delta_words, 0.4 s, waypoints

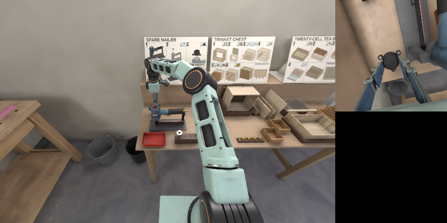R -80 546 643, 1 100 -1, 2 -1 -100, 43. Base. Camera 1472, 0 70 72, 100 0 0

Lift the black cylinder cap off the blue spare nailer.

R down 53 near 1 tipaway 0 close 10 B500500500
